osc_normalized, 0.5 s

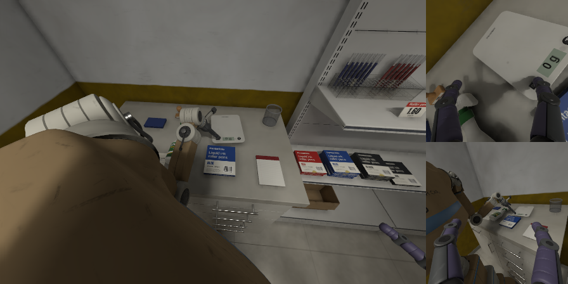R 285 -106 286, 0 100 -7, 96 -2 -29, 126, tips 0 -74 146, 0 74 147. L 404 505 59, 56 30 -77, 8 -95 -31, 126, tips 0 75 146, 0 -74 147. Camera 65 60 585, 42 51 -75, 77 -64 0

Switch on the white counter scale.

[-0.001, -0.002, 0.000, 0.000, 0.000, 0.000, -1.00, 0.000, 0.000, 0.000, 0.000, 0.000, 0.000, 0.005, -0.005, -0.008, 0.000, 0.000, 0.000, -1.00, 0.000, 0.000, 0.000, 0.000, 0.000, 0.000]
